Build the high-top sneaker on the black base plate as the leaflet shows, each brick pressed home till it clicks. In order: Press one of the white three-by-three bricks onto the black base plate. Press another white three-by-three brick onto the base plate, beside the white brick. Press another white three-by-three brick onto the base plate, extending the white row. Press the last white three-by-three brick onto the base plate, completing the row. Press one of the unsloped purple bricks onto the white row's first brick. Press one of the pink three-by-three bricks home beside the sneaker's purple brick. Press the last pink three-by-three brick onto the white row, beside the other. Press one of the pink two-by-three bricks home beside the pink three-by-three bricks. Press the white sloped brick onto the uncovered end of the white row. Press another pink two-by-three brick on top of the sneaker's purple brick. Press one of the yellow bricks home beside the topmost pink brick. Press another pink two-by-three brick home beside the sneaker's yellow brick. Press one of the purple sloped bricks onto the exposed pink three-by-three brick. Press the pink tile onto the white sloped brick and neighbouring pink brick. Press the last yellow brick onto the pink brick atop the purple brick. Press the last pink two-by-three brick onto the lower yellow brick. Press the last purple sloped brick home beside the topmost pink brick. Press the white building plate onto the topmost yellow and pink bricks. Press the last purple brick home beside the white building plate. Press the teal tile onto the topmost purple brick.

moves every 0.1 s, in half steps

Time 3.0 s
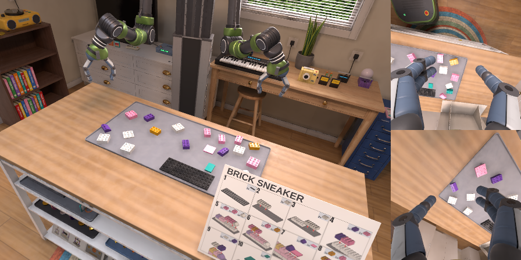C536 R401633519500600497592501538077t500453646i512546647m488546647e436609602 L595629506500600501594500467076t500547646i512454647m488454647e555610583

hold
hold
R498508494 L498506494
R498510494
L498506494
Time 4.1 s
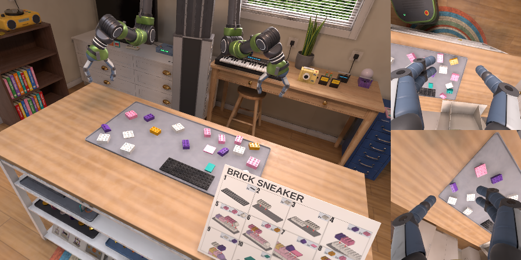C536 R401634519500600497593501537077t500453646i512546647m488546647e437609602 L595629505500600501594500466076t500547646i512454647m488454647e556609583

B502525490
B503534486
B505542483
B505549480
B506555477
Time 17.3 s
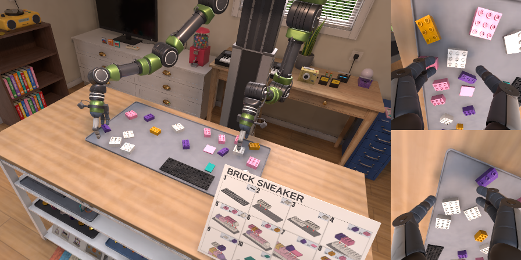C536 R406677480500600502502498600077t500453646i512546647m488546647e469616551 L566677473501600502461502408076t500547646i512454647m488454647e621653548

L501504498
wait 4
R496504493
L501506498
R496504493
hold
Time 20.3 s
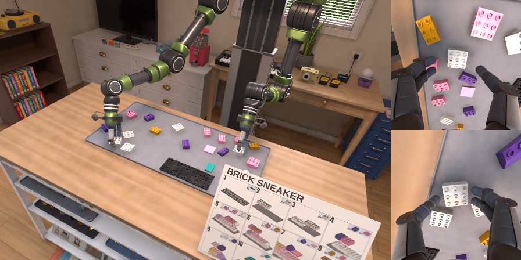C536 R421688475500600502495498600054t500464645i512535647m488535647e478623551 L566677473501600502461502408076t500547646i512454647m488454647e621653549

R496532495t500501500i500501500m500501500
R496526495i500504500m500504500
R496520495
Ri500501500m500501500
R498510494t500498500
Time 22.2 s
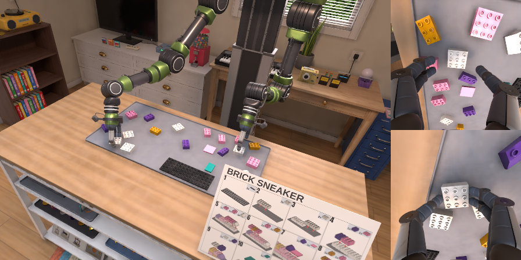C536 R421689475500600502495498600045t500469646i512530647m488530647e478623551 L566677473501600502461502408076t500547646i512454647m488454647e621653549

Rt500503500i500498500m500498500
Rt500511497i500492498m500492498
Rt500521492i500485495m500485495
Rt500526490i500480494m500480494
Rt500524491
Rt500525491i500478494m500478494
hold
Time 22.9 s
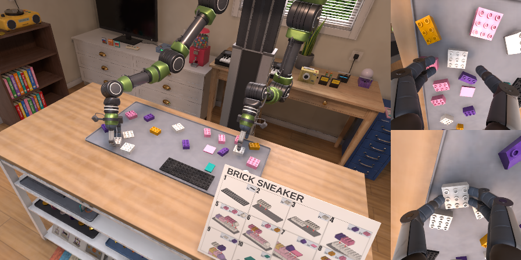C536 R421689475500600502495498600041t500471644i512530646m488530646e478623551 L566677473501600502461502408076t500547646i512454647m488454647e621653549

R496496495
R498480492499498502500
R501452487497486505500
R507420481495466505500
R515400473494440508500
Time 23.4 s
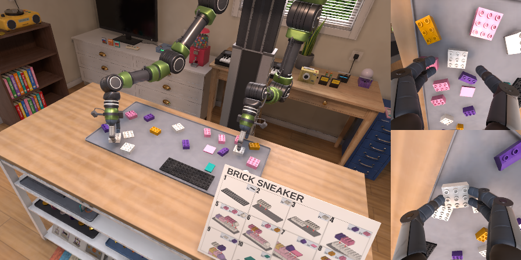C536 R422679474497600500484499599041t500471644i512530646m488530646e478624551 L566677473501600502461502408076t500547646i512454647m488454647e621653549

R523398464493414512500
R528414457492396517500
R530432452491384519500
R531448448492380523500
R533460445493380527500
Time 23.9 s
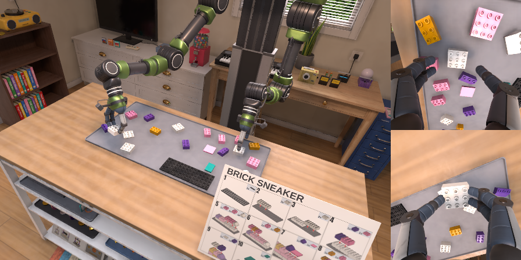C536 R427664466488599490426498567041t500471644i512530646m488530646e476617545 L566677473501600502461502408076t500547646i512454647m488454647e621653549

R532470443494382531500
R532478441495384535500
R533484439496384538500
R532490437497386542500
R533494439498386544500
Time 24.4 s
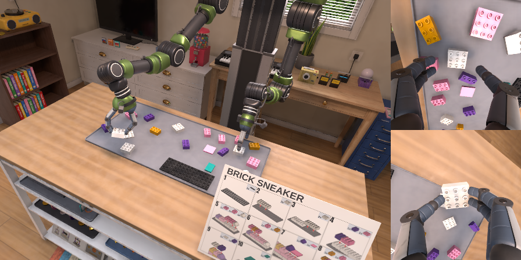C536 R435658454478593470406472483041t500471644i512530646m488530646e478609536 L566677473501600502461502408076t500547646i512454647m488454647e621653549

R535496440501388548500
R538496444505388548500
R542498449511388549500
R548502456518388549500
R552504465524388547500
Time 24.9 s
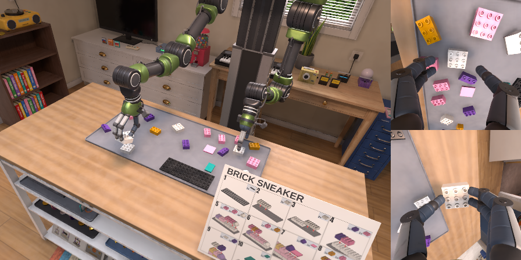C536 R444656444478587456461451422041t500471644i512530646m488530646e486606529 L567677473501600502461502408076t500547646i512454647m488454647e621653549

R557504474529390544500
R559504482534390540500
R563506489537390535500
R565508494538388533500
R564510499539386529500
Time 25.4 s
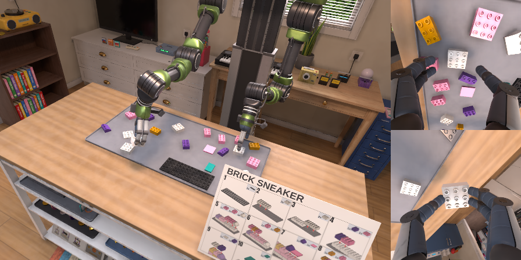C536 R457657442487592463543471415041t500471644i512530646m488530646e498609526 L567677473501600502461502408076t500547646i512454647m488454647e621653549

R563512501539386527500
R561514502537386523500
R561518502534384520500
R560522500531382516500t500524492
R560526498528382513500
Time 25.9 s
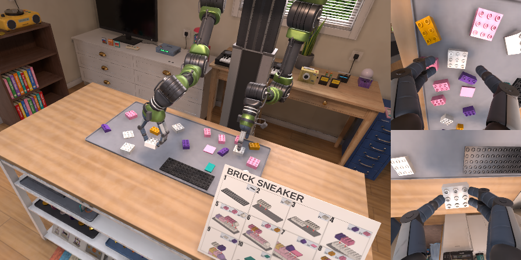C536 R471659444497598481596497473041t500471644i512530646m488530646e507617529 L567677473501600502461502408076t500547646i512454647m488454647e621653549

R557532497526380511500
R555536495524380510500
R554542491521378507500
R551550490518380503500
R551560488513384503500
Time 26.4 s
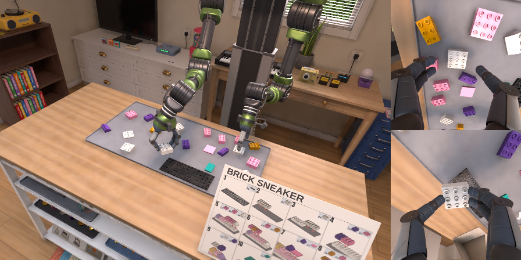C536 R483667444501600497583500556041t500471645i512530646m488530646e512625535 L567677473501600502461502408076t500547646i512454647m488454647e621653549

R546572487511390501500
R536574488506410500500
R523570492506440498500
R511558495503468497500
R503546497
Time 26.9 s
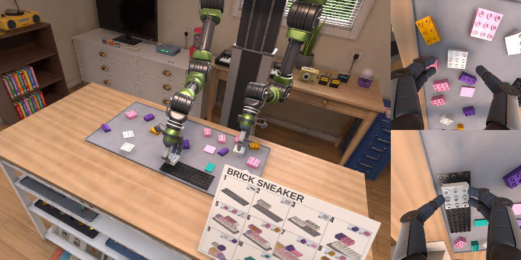C536 R489680443501600503545497589041t500471645i512530646m488530646e512628538 L567677473501600502461502408076t500547646i512454647m488454647e621653549

R501534496
R499524496
R499516496
hold
hold
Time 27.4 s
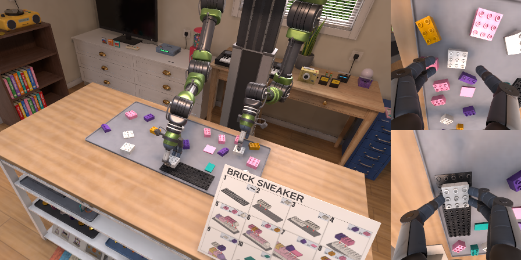C536 R489683443502600503544496590041t500471645i512530646m488530646e512628539 L567677473501600502461502408076t500547646i512454647m488454647e621653549

hold
R498512492
R497518490501500502500
R499520490
R500518492
R498516494
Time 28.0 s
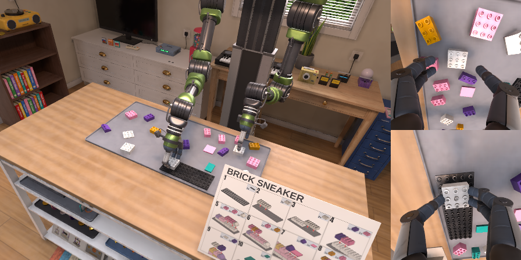C536 R489685442501600503544497590041t500471644i512530646m488530646e512628538 L567677473501600502461502408076t500547646i512454647m488454647e621653549

R499514496
R499514496
R499514496
R499514496
R501516496
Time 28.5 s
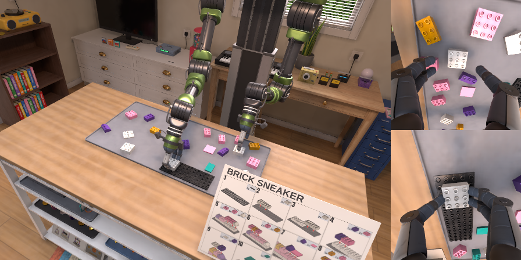C536 R489686442501600503544497590041t500471644i512530646m488530646e512628538 L567677473501600502461502408076t500547646i512454647m488454647e621653549

R496524495502502499500
R494532493
R494538493504500499500
R496544495
R497544497500500500500
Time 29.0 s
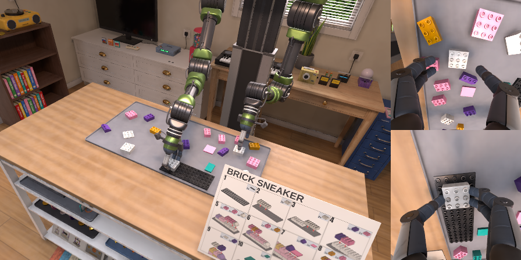C536 R489688442501600504544496590041t500473644i512531646m488531646e512626536 L567677473501600502461502408076t500547646i512454647m488454647e621653548

R499536498
R499522498
R499508498
R499506498
hold
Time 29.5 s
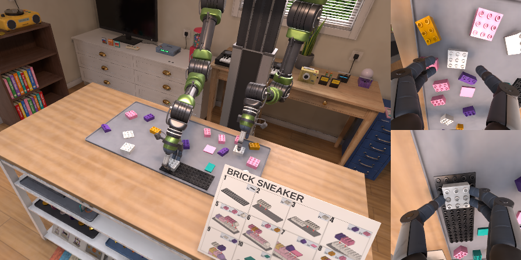C536 R489688442501600504544496590041t500473644i512531646m488531646e512627537 L567678473501600502461502408076t500547646i512454647m488454647e621653548

hold
hold
hold
hold
R499508496t500513497i500489498m500489498 L495514497502502499500t500495500i500504500m500504500
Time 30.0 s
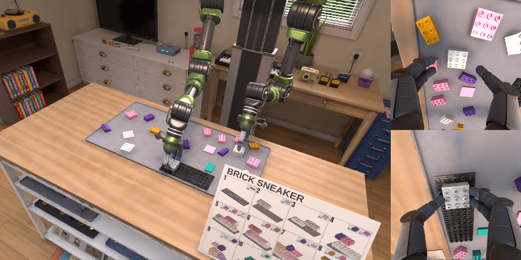C536 R489687442501600503544497590041t500472644i512530646m488530646e512628538 L567677473501600502461502408076t500547646i512454647m488454647e621653549

R499506496t500501500i500500501m500500501 L495526495
R499504496t500499500i500502500m500502500 L493538496t500495500i500504500m500504500
R497502497t500498500i500503500m500503500 L495546495t500495500i500505500m500505500
R495494497498508501500t500497499i500503499m500503499 L495546497t500495500i500505500m500505500
R493484498496516501500t500491500i500508500m500508500 L498544499i500505500m500505500
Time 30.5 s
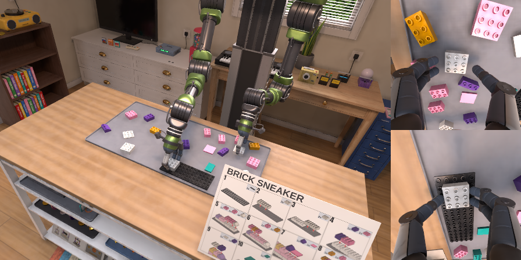C536 R489686443501600503546497589048t500468644i512534646m488534646e512628538 L566685472501600503460503408062t500540646i512461647m488461647e622653549

R487476499494536502500t500484501i500513500m500513500 L498534499t500494499i500505499m500505499
R482472503494554500500 L498526499t500499500i500502500m500502500
R478474504492566500500 L498516499
R478478504491570498500t500496500
R482486503494558500500 L499506498
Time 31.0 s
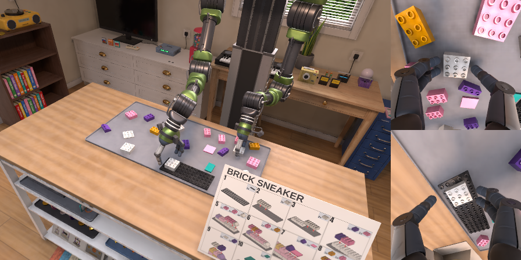C536 R486680444501600497577501564076t500453645i512546647m488546647e513629539 L566688473501600503460503408057t500538646i512463647m488463647e622653550

R486494502496542499500
R489500499498524501500
hold
hold
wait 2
R499504496
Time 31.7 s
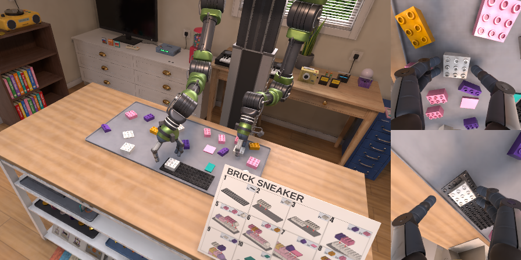C536 R484679444501600495585502552076t500453645i512546647m488546647e513628538 L566688472501600503460503408057t500538646i512463647m488463647e622653550

hold
L498504499
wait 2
R495496495498510501500 L498502499t500492500i500509500m500509500
R491488496494526502500 Lt500488500i500512500m500512500
R481480497490554501500 Lt500488500i500512500m500512500
R473480499487580499500 L498504499t500497499i500503499m500503499
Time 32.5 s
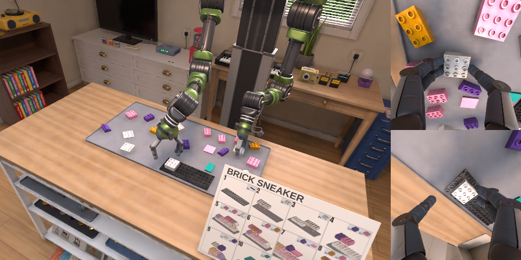C536 R483677445499600492593504535076t500453645i512546647m488546647e514628538 L566688473501600503460503408043t500531646i512470647m488470647e622653550

R465482501487604497500 Lt500488496i500509497m500509497
R461488502484616496500 L498502499t500478492i500516495m500516495
R459492501481624493500 L497488497t500474490i500520494m500520494
R456496500478624489500 L495468495t500475491
R456498498478624487500 L477436486500502500500i500521494m500521494
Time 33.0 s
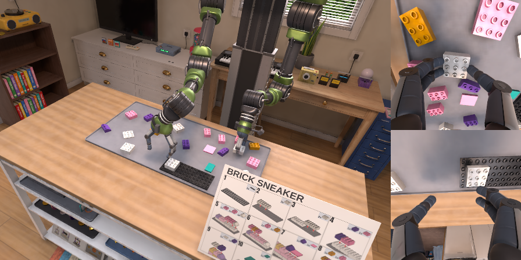C536 R475674446493598481589497454076t500453645i512546647m488546647e511620530 L565685472501600503460503408041t500529644i512470647m488471647e622653550

R456500498475624484500 L456410475500504500500
R456502498474624480500 L422404457500506500500
R451504497471624477500 L395416442
R451504497470622475500 L370442428502506499500
R452504499469620471500 L358466421
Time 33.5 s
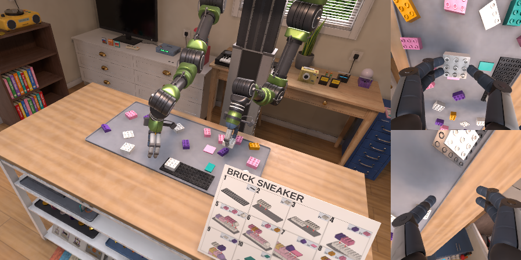C536 R466673446486594470518473405076t500453645i512546647m488546647e502610525 L547668462502600503457503410041t500529644i512471647m488471647e607649534

R453506503473620468500 L351488419500504500500
R454504506475620463500 L351504419
R457504510483620461500 L351520419
R458502514488620458500 L353532420
R461502517494620456500 L363544424
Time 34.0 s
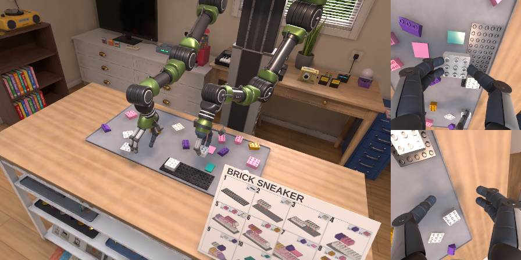C536 R458673449483594470434467433076t500453645i512546647m488546647e492609528 L516670446502600504456504410041t500529644i512471647m488471647e585636516

R462502519498620457500 L377550430
R464504520501620460500 L406550447
R465502522502622462500 L438546463499500502500
R467502522503622466500 L467542480
R467502524504624468500 L486536487
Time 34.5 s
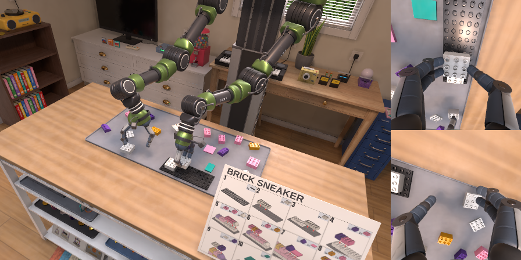C536 R450672455489598483401490511076t500453645i512546647m488546647e484613535 L501678438502600503456504410041t500529644i512471647m488471647e571621506

R469504521505624472500 L494528493
R469508521506626476500 L498522494
R468510519507626479500
R467512517506626484500 L498510494
R467512517506626486500
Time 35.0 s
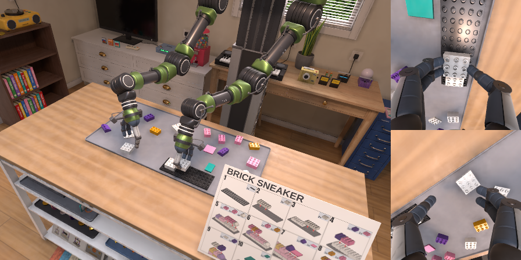C536 R444673460495600495440501580076t500453645i512546647m488546647e485623545 L500681438502600503456503410041t500529644i512471647m488471647e571620506

R467514517505626488500
R467516515506622492500
R470520512505612495500
R477522506505588496500
R484522502504560499500
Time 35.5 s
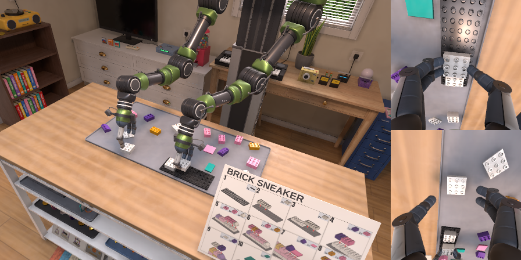C536 R438676465500600501519499598076t500453645i512546647m488546647e489629549 L501681438501600503456503410041t500529644i512471647m488471647e571620506

R492516500504534499500
hold
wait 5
L498506494
hold
hold
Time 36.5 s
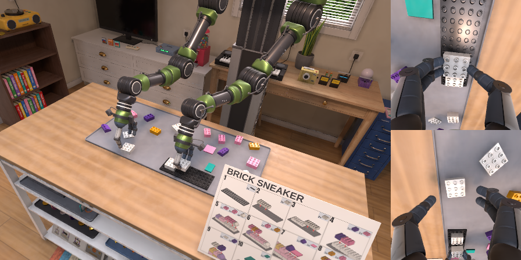C536 R437677465501600502533497594076t500453645i512546647m488546647e490629549 L501681437501600503456503410041t500529644i512471647m488471647e571620506

L495514491503500497500
L493522491507500496500
L491528490
L492530494
L492528494
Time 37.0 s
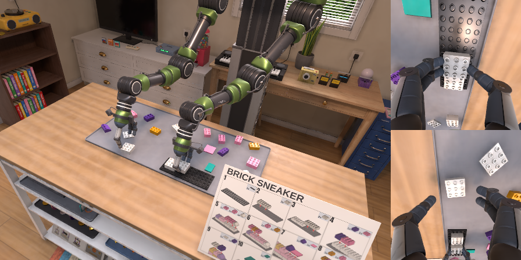C536 R437677465501600502533497594076t500453645i512546647m488546647e490629549 L500684437503600506456507410041t500529644i512471647m488471647e569616503

R499504496 L495522495
L495518495
L496516495
L496516495
L497520497t500477493i500522493m500522493
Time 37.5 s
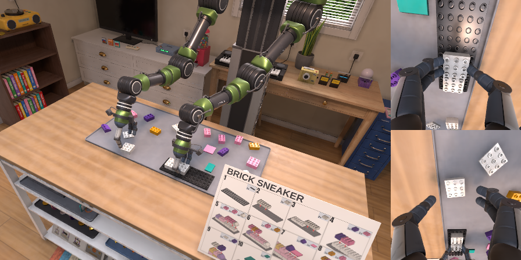C536 R437677465501600502533497594076t500453645i512546647m488546647e490629549 L500686437503600506456507410041t500529644i512470646m488471646e568615503

L495528491
L493536490502500499500
L495544489
L496550493t500476492i500522495m500522495
hold
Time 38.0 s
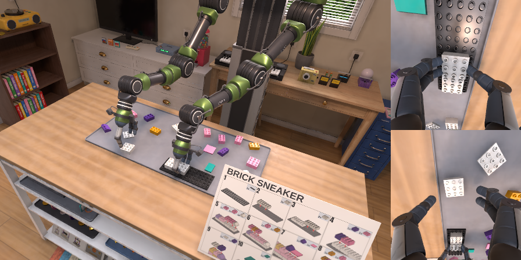C536 R438677466501600502533498594076t500453645i512546647m488546647e489629549 L499687437503600506456506411041t500527643i512469646m488469646e566611501

L499546496499500498500
R495508489 L499530496
L499516498
L499504498
hold
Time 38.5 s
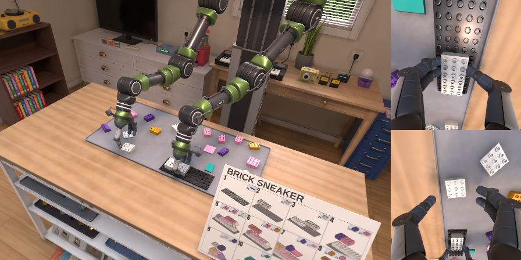C536 R437677465501600502533497594076t500453645i512546647m488546647e489629548 L499688437503600505456506410041t500526643i512468647m488468647e567614502

L499506496
hold
hold
hold
R498504492499488502500 Lt500488497i500511498m500511498
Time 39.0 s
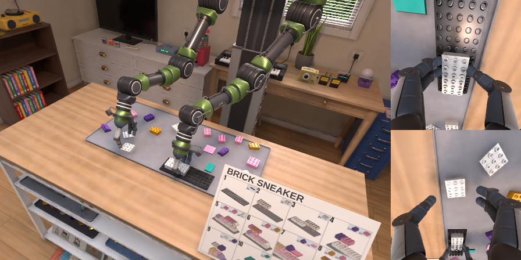C536 R437677465501600502533498594076t500453645i512546647m488546647e489629549 L500688437503600505456506410041t500527644i512469647m488469647e568615503

R495502491495474504500 L498506494t500499500i500500501m500500501
R494502485493446506500 L498504494t500502500i500499500m500499500
R491500482491422511500 L498500494t500503500i500498500m500498500
R487498477488400516500 L501488498t500503500i500497499m500497499
R484496471486388523500 L509472502t500508500i500492499m500492499
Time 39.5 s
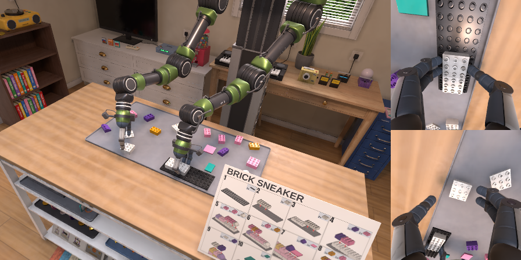C536 R435676463494600496486504599076t500453645i512546647m488546647e487628549 L500686437503600505456506410048t500531644i512466647m488466647e568616503

R480496466485382529500 L533454520t500516501i500487499m500487499
R479498460485382535500 L558440538
R476498457485384542500 L587436559
R473500456484386546500 L607440572500500500500t500505501m500497500
R472502452486388554500 L618450581500500500500i500499500
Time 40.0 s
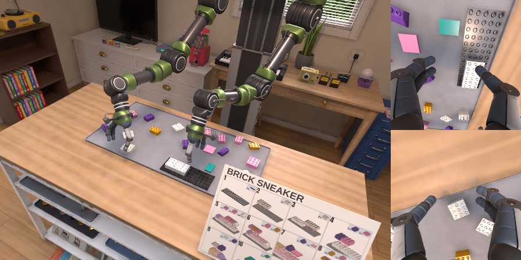C536 R430675455479594474417497555076t500453645i512546647m488546647e480620545 L515673448503600504456505410076t500547645i512454647m488454646e581632514

R469502448487392560500 L625460584500498500500
R468502445492396569500 L627468585500498500500
R465502441494402574500 L628474587500498500500
R467500441497406580500 L628480589500498500500
R467498443502410582500 L628484587500496500500
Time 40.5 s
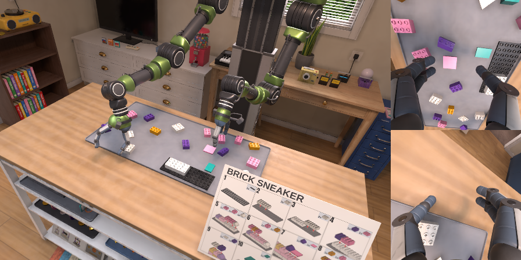C536 R423674444463577447413451490076t500453645i512546647m488546647e478611538 L541666466501600503457503410077t500548646i512454647m488453647e601647530

R472498450511412586500 L623492584
R476498459520414586500 L613500577500494500500
R484502471532414585500 L587510559
R493506483545416579500 L558516538
R502510501557416569500 L531516516
